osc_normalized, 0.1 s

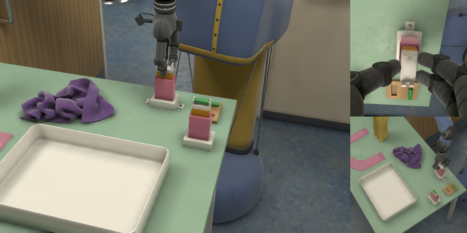R 507 36 142, -1 1 -100, -97 -26 1, 21, tips 0 -22 176, 15 21 178, -15 21 178. Camera 1507 603 803, -71 -38 -60, -48 88 2

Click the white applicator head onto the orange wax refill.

[0.000, 0.000, 0.000, 0.000, 0.000, 0.000, 0.66, 0.000, -0.006, 0.000, 0.000, 0.000, 0.000, 0.000, 0.000, 0.000]
